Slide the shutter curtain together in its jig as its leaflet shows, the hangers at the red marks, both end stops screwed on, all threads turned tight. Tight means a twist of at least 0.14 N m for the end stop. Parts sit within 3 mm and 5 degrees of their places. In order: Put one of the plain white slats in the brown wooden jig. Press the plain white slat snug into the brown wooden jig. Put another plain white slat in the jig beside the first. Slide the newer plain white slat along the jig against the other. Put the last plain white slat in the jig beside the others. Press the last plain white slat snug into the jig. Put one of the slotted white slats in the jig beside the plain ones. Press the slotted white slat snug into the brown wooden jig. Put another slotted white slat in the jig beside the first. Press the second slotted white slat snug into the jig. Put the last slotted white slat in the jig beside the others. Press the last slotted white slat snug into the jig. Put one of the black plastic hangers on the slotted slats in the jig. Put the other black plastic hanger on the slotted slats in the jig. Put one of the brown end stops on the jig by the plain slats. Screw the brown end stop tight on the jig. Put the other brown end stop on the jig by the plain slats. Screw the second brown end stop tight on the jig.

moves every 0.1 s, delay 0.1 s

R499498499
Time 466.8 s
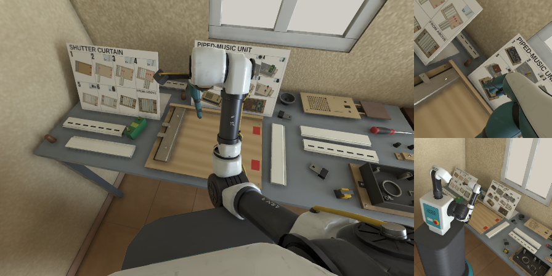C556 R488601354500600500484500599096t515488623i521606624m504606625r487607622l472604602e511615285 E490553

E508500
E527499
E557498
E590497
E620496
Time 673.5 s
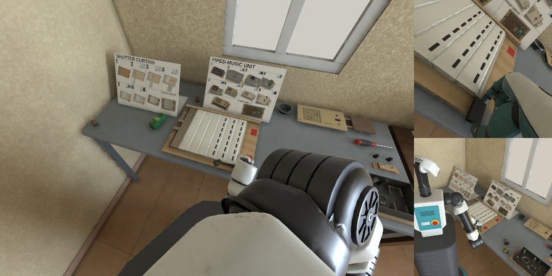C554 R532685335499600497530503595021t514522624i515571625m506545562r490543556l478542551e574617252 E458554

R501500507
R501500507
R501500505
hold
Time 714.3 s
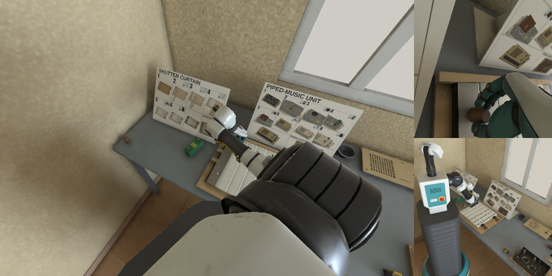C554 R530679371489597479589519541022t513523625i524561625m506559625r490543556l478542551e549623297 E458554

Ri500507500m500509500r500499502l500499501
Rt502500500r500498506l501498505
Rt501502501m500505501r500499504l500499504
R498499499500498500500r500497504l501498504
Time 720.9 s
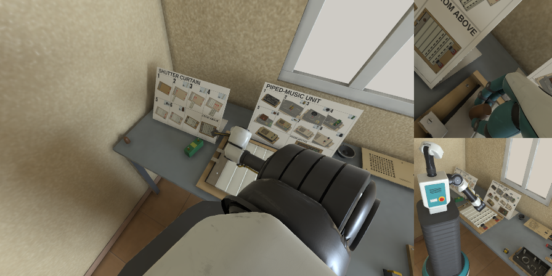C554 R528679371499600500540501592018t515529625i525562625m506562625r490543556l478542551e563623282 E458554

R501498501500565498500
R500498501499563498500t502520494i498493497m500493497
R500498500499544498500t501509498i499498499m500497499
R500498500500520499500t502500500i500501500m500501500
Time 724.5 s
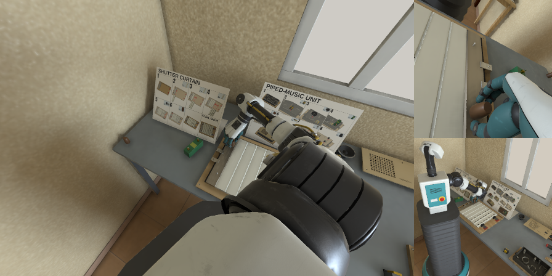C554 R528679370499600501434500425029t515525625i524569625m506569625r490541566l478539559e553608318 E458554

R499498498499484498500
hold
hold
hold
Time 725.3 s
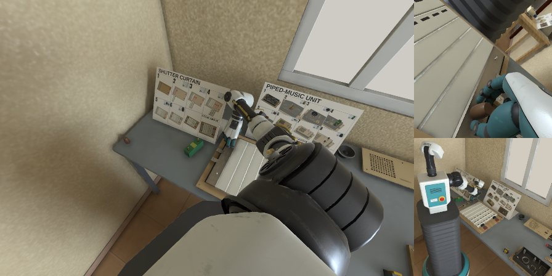C554 R528679370500600500453500412024t515528625i524567625m506567626r490541566l478539559e548609319 E458554

Rt500501499i499500500m500498499
R500498499t500509497i499496499m500495498r500500499l501500499
Rt501517495i499492498m500492497r500500497l501500497
Rt502521493i499490497m500489496
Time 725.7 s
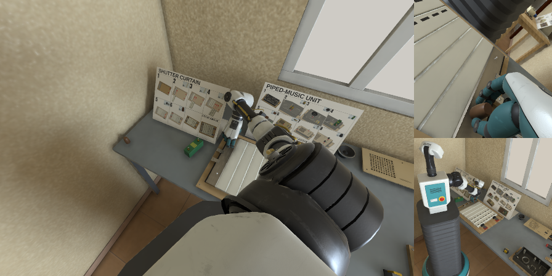C554 R528679370500600500453500412021t515530624i524566625m506566626r490541565l479539559e548609319 E458554

Rm500489495r500500497l501500497
R500498499501513500500t501517495m500490496r500500497
R500498499501536500500t501513496i499493498m500492497l500500498
R501498499501552500500r500500497l500500498
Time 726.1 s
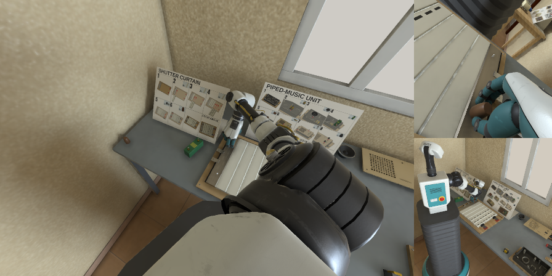C554 R529679370501600500442500418019t515531624i524565625m506565625r490540561l479539555e551608318 E458554

R500498499500555501500t502516495i498492498m499491497l500500498
R500498499500552501500t502518494i498491497m499489496r500501497l500501498
R499498500501547501500t502520493i498490497l500501498
R499498500501543500500r500501498
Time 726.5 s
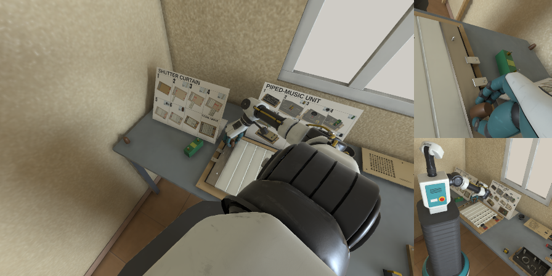C554 R528679370501600500401501486019t515531624i524565625m506565625r490541558l478540552e577597309 E458554

R499498500501541500500r500501498l500501499
R499498501501536500500
R499498501501531500500t502518494m500490496r499501499l500501499
R499498501501528500500r499501499
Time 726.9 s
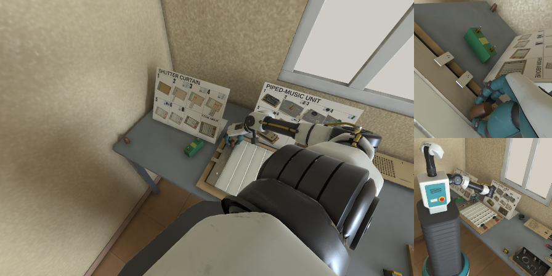C554 R528679370501600500407501537019t515531624i524565625m506564625r490542556l478541551e587589305 E458554

R499498501501527500500t502520493
R499498501500527501500r500501500
R499498501500527500500
R499498501501528500500t501520493
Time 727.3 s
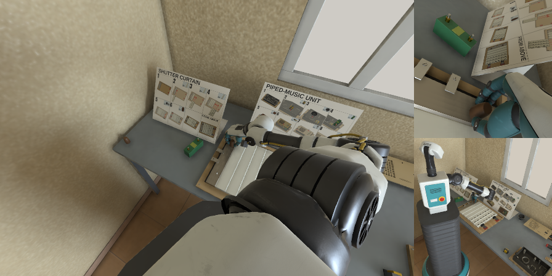C554 R528679370499600499424500565018t516531624i524565625m506564625r490543556l478542551e588592299 E458554

R499498501501530499500
R499498501501532499500
R499498502500540499500
R499498502500549499500
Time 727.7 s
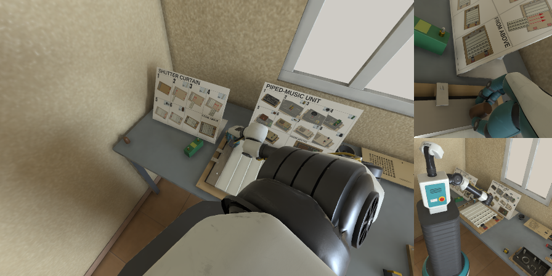C554 R528679370500600500459500591018t516531624i524565625m506564625r490543556l478542551e586601290 E458554

R500498502501556499500
R500498502501560499500
R500498502500564499500
R500498502499564499500m500493498
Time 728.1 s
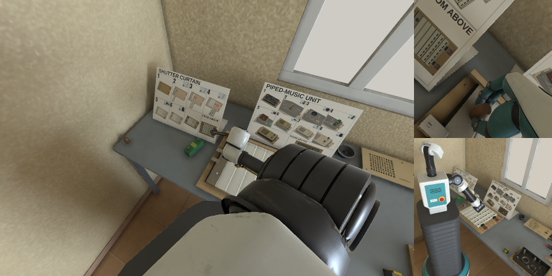C554 R528679370499600500536500593018t516529624i524564625m506562625r490543556l478542551e570619282 E458554

R500498502499564499500
R500498501499564498500t502521493i499493498m500494498
R500498500499548498500t502511497i499497499m500497498
R500497500499524498500t502500500i500501500m500500499
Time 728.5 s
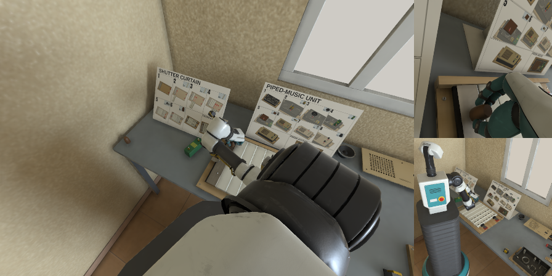C554 R529679371499600501595501532019t513529624i524562625m506563625r490543556l478542551e545628289 E458554

R501497500499507499500t503498500i500503500m500502500
R500498499t503497500i500505500m500504500
Ri500503500m500503500
hold
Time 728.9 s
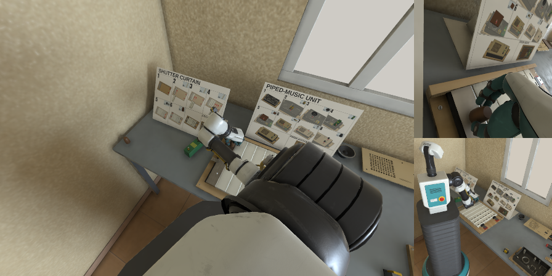C554 R529679371500600500598500520027t514524624i524566624m506566625r490543556l478542551e540628293 E458554

R499499499500485500500
R499499499500461500500
R501499499500443500500i500501500m500502500r500498504l500499503
R501498498500437500500r500499504
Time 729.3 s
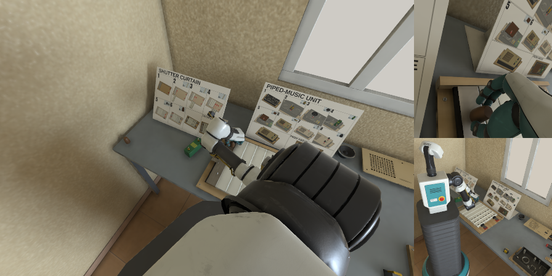C554 R529679370500600500585500552027t515524624i524566624m506567625r490543556l478542551e545628288 E458554

R500498498500436500500i500501501
R499499499500436500500r500500502l501500502
R498499499500438501500
R498499499500442501500r500499503
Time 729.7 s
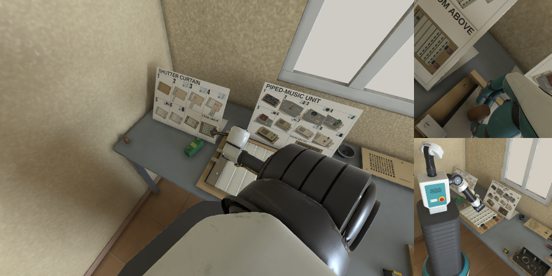C554 R529679371501600500513500599029t515524624i524568625m506568625r490542560l478541554e570619282 E458554

R498498499500446501500r500499503l500500502
R499498500500456501500i500501500r500499503
R499498500500465501500m501500501r500500502
R499498500500470500500r500500502l500500502
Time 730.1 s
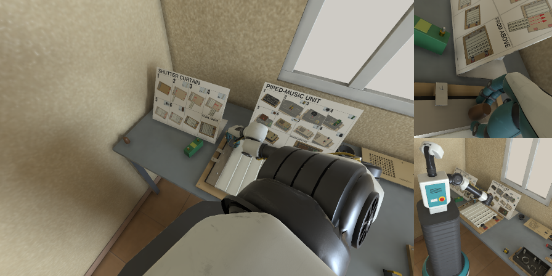C554 R528679370500600500442500581029t515524624i524568625m506568625r490541564l478541556e587598292 E458554

R499498500500471500500
R499498500500473500500
R499498500500473500500l501499501
R500498499499474500500
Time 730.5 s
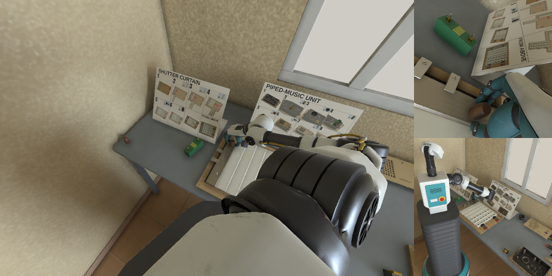C554 R528680370501600501415500553029t515524624i524569625m507568626r490541565l478540558e588591301 E458554

R499498499499473500500
R498498499499470500500r500500501l500499501
R498498499500465500500
R498498499500461500500
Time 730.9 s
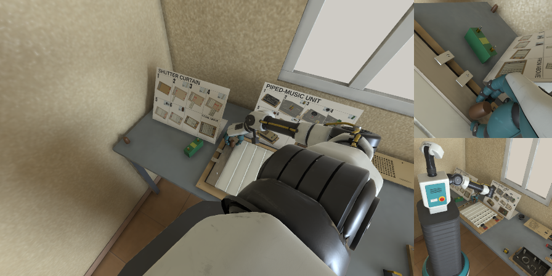C554 R529679370501600500401501513029t515524624i524569626m507568626r490541566l478539559e583592307 E458554

R498498499499458500500
R498498499499454500500
R499499499500451500500
R499499499500446499500
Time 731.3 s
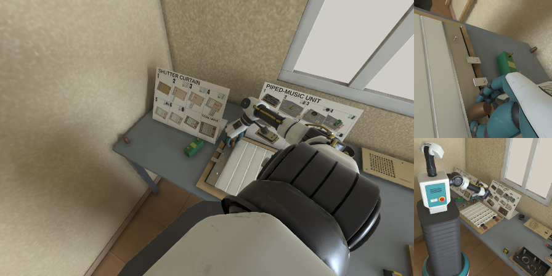C554 R528679370499600501412500452029t515524624i524569625m507568626r490541566l478539560e567603313 E458554

R499499499500442498500
R498498498499457498500
R499498498499480498500
R501498498
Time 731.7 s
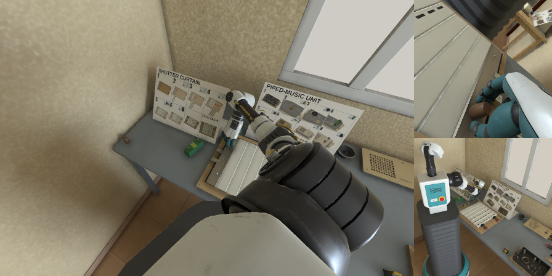C554 R528679370499600500452500412029t515524624i524569625m507569626r490541566l478539560e551608318 E458554

R501498498500500499500
hold
Rt500503500i500496500m500495500
Rt500505500i500495500m500494500
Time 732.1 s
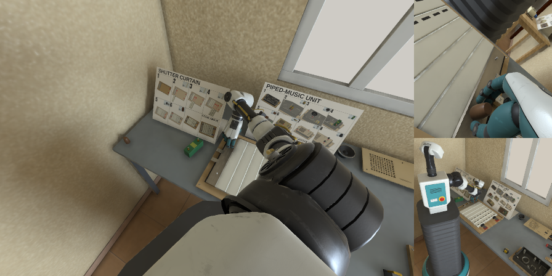C554 R528679370500600500453500412029t515524624i524569625m507568626r490541566l478539560e548609319 E458554

Ri500495500m500497499
Rt500504500i500500499m500500499
Rt500501500i500497500m500497499
Rt501509498i499493499m499492498r500500498l501500499
Rt502516495i498489497m499488496r500500497l501500497
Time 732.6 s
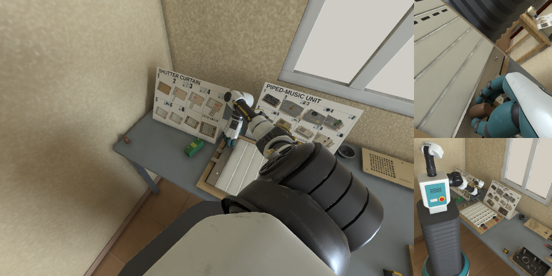C554 R528679370500600500453500412023t515529625i524566626m507566626r490541566l478539560e549609319 E458554

Rt502520493i498488496m499487495r500500497
R500499499500502500500r500500497l501500497
R500499500500520500500t502520493i498488496m500488495r500500497
R501499500501543500500r500500497l501501498
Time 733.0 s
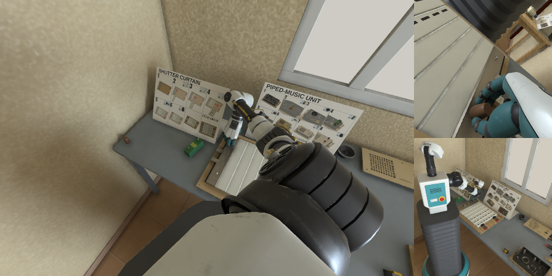C554 R528679370500600500453500412019t515530624i524564626m506564626r490540563l479539556e549609319 E458554

R501498499501555500500r500500497l500500498
R501498499500554500500
R500498500500551501500t500519493r500501497l500500498
R500498500500547501500
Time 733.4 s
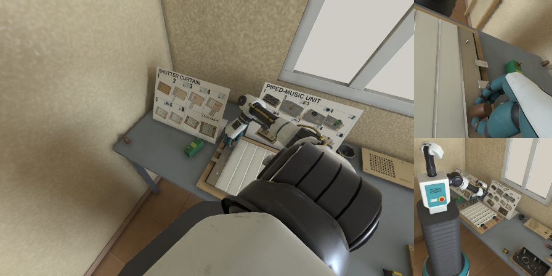C554 R528679370501600500405500468019t516531624i524565625m507564625r490540559l479539554e574599311 E458554

R500498500501543500500
R500499500501540499500r500501498l500501499
R500499500501535500500
R500498500501530500500
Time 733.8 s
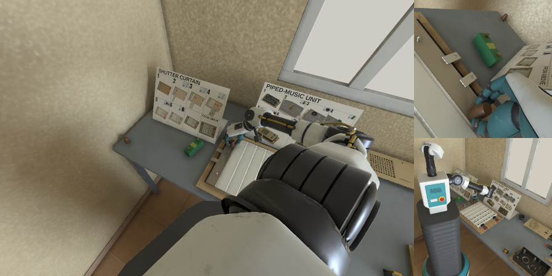C554 R528679370501600500403501526019t516530624i524564625m507564625r490542557l479540552e586590305 E458554

R500498501501527500500r499501499l500501499
R500499501501527500500
R499498500501527500500
R499498500501528500500
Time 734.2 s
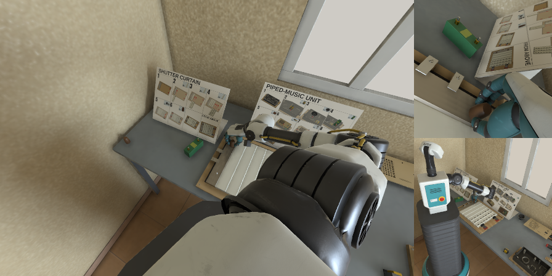C554 R528679370500600500418500557019t516530624i524564625m507563625r490542556l478541551e588591300 E458554

R499498501500529500500
R499498500500530500500
R499498500501535499500
R500498501501544499500
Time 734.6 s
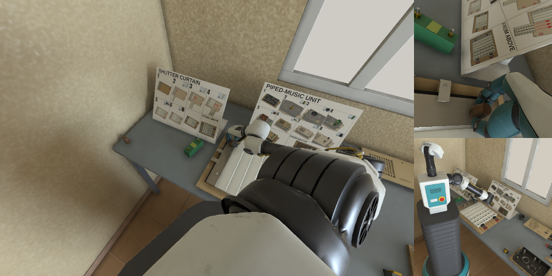C554 R528679370500600499452500588019t516530624i524564625m507563625r490542556l478541551e585603289 E458554

R500498501500551500500
R500498501500557500500t499521493m499490496r500501500
R500498501500561499500
R500498501500562498500
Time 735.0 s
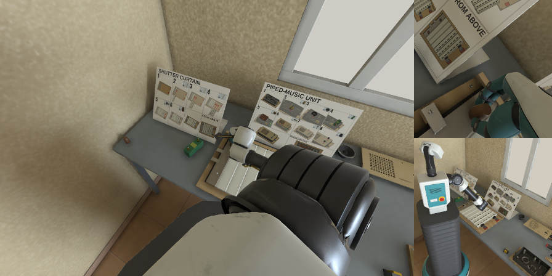C554 R528679370499600500514501599019t516529624i524563625m507562625r490543556l478541551e574616282 E458554

R500498501500563498500
R500498501500564499500i499491497m500492497
R500498500500560499500t500517495i499493498m500494498
R500498500499538499500t501506499i500498500m500498499
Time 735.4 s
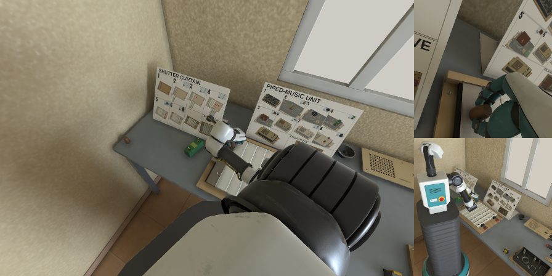C554 R529680370499600500586501552019t514528624i523562625m506562625r490543556l478541551e548628287 E458554

R500498500499516499500t502499500i500502500m500501500
Rt502497500i500504500m500502500
Rt502497500i500505500m500503500
hold
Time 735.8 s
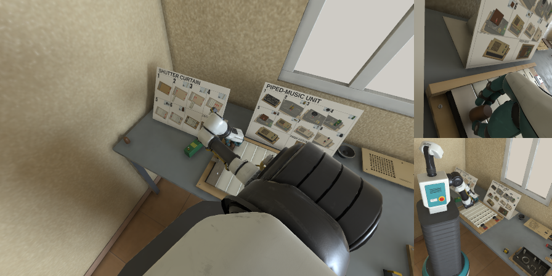C554 R529679370500600500598500519024t513525624i524564625m506564626r490543556l478541551e539628293 E458554

Rt501499500
hold
R500498499500495500500t501500500m500502500r500498503l500500502
R500499499500475500500t500501500r500499503l500499503
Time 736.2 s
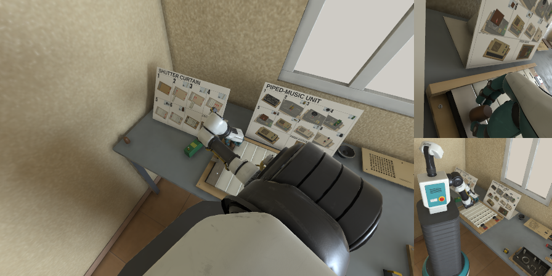C554 R528679370500600500598500520028t515524624i524568625m506567626r490543556l478541551e539628293 E458554

R500499499500453500500i500501500r500498506l501498506
R500499499500440500500r500500504l500499504
R500498499500436500500r500500502l500500503
R500498499500436500500r500500502
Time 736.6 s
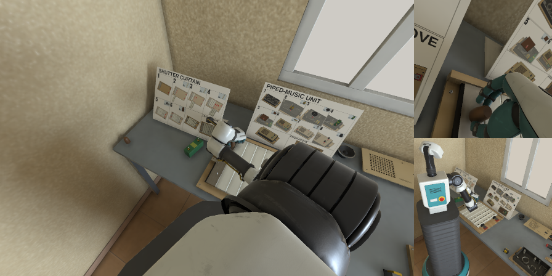C554 R529679371501600499557500582029t515524624i524569625m506568626r490541562l478540557e559625283 E458554

R499498499500436501500l501500502
R498499499500438501500r500500502
R498499499500443501500r500500502
R498498499500451501500l500499501
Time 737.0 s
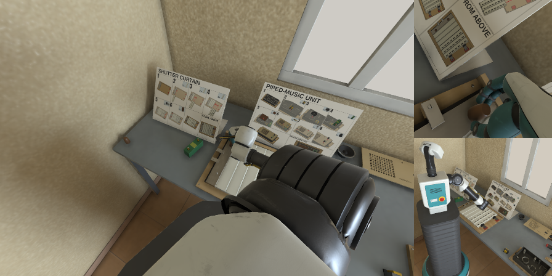C554 R528680370501600499484501599029t515525624i524569625m506568626r490541564l479540558e577612284 E458554

R498497500500461501500r500499501
R499498500500467501500r500499501
R499498500500470501500
R500498500500472501500
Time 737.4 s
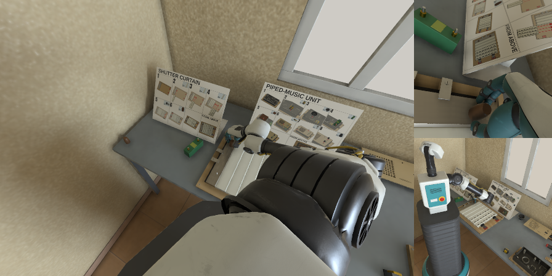C554 R528680370501600500435500576029t515525624i524569625m506568626r490540566l478539559e587598293 E458554

R499498500500473500500
R499498500500473500500
R499498500500473500500
R499498499499472500500
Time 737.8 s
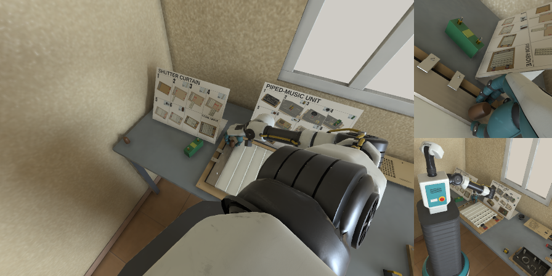C554 R528680370500600500411500546029t515525624i524569625m506568626r490540566l478539559e588590302 E458554

R498498499499468500500
R498498499499464500500
R498498499500460500500
R498498499500456500500
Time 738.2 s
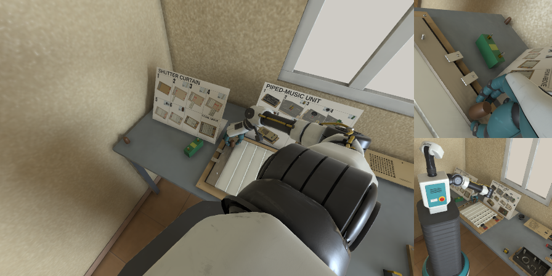C554 R528680370500600500400500501029t515525624i524569625m506568626r490540566l478539559e582593307 E458554

R499499499499453500500
R499499499499449499500
R499499499500443499500
R498498498500446499500
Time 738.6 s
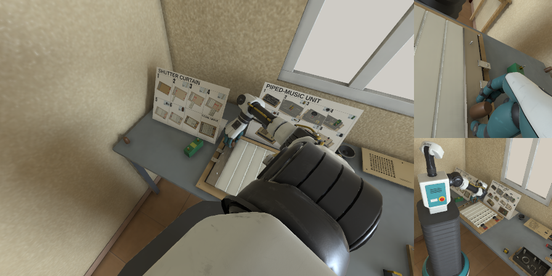C554 R528680370499600501422500437029t515525624i524569625m506568626r490540566l478539559e564604314 E458554

R498498498499466499500
R500498498499488498500
hold
hold
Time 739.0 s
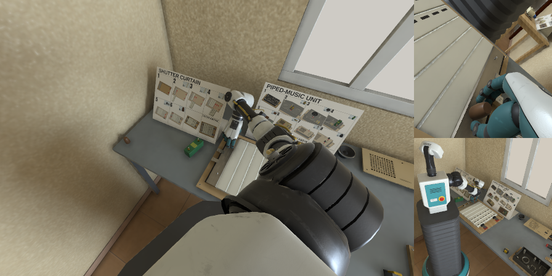C554 R529680370499600500453499412029t515525624i524569625m506569626r490540566l478539559e549609319 E458554

hold
Rt500502500i500498500m500497499
Rt500505500i500495500m500494499
Ri500495500
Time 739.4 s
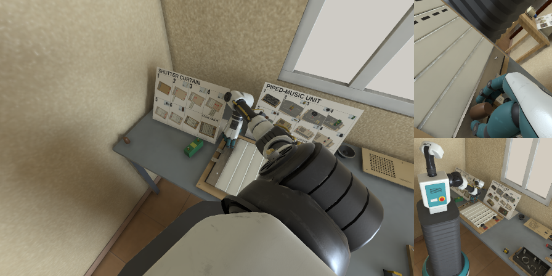C554 R528680370500600500453500412027t515526624i524568625m506567625r490540566l478539559e548609319 E458554

Rt500504500i500495500m500501500
Rt500501500i500499500m500499500
Rt501514496i499493498m500492497r500500499l501501499
Rt502523492i498488496m499487495r500500497l501501497
R500499499501518500500t503523492i498487496m499487495
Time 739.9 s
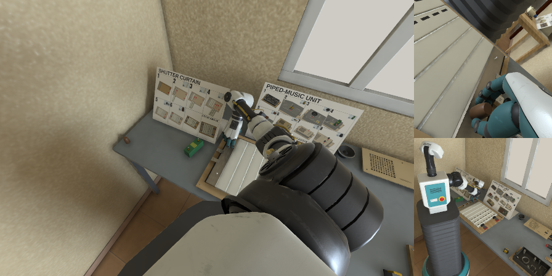C554 R528680370500600500453500412020t515530624i524565626m506565625r490540566l478539559e548609319 E458554

R500498499501542500500i498486496m500487495r500500497l501500497
R501498499500555500500t503525491i497485495m500487495r500500497
R501498499500554500500t503528488i497483494m500485493l500500498
R500498499500551500500t504531486i496482493m499483492r500500497l500500498
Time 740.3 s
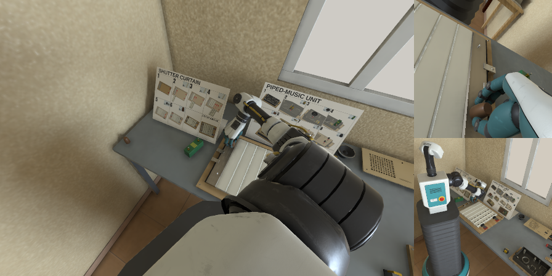C554 R528680370501600500419501442018t515531624i525564626m506564625r490540562l479540555e563605315 E458554

R499498499501547501500t504531486l500500498
R500498500501543501500r500501497l500501498
R500498501501541500500l500501498
R499498501501536500500
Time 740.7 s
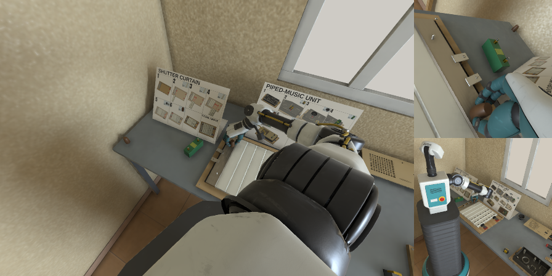C554 R528680370500600500400500505017t515532624i524564625m505564625r490540558l479540553e581594308 E458554

R499498501501532500500r500501499l500501499
R499498501501528500500
R499498501500527500500t503528488i498483494m500485494r500501499l500501499
R499498501501527500500t503531486i497481493m500484493r499501499
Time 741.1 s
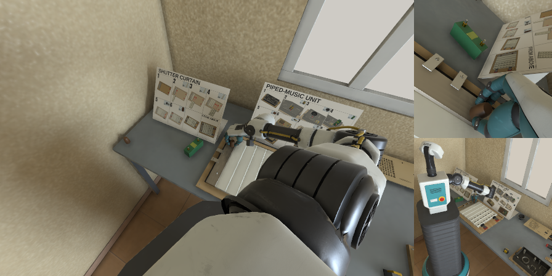C554 R528680370500600500413500549017t516532624i524564625m505564625r490541557l478541551e588590302 E458554

R499498501501528500500r499501499
R499498501501529499500
R499498501500530499500r500501500
R499498501500535499500
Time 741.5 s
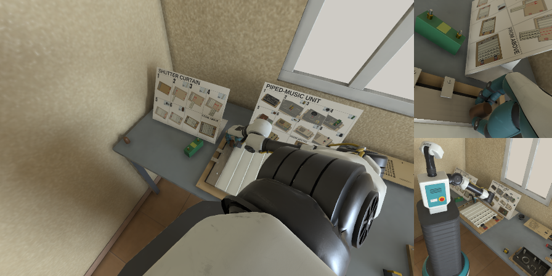C554 R528680370500600500438500578017t516531624i524564625m506563625r490542556l478542551e587597293 E458554

R499498502500543499500
R500498502501552499500
R500498502501558499500
R500498502500562499500
